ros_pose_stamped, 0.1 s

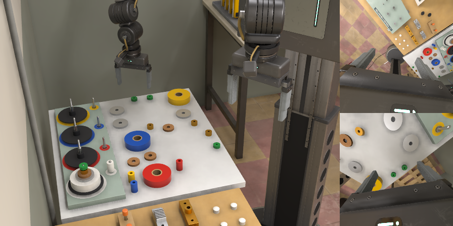R 209 -565 114, 0 0 -100, 35 -94 0, 108. L 602 142 467, 0 0 -100, 0 -100 0, 110. Base. Camera 1431 542 1041, -66 -51 -54, -60 80 -3
right_pose: {position: {x: 0.2094, y: -0.5654, z: 0.1144}, orientation: {x: 0.984, y: 0.176, z: -0.002, w: 0.001}}
right_gripper: {position: 0.1080}
left_pose: {position: {x: 0.6025, y: 0.1420, z: 0.4674}, orientation: {x: 1.000, y: 0.000, z: 0.000, w: 0.000}}
left_gripper: {position: 0.1100}
base: {forward: 0.0000, left: 0.0000, turn_left: 0.000}

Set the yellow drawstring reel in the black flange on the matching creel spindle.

right_pose: {position: {x: 0.1689, y: -0.5373, z: 0.1001}, orientation: {x: 0.984, y: 0.176, z: -0.001, w: -0.001}}
left_pose: {position: {x: 0.6030, y: 0.1418, z: 0.4676}, orientation: {x: 1.000, y: 0.000, z: 0.000, w: 0.000}}
base: {forward: -0.0001, left: 0.0000, turn_left: 0.000}
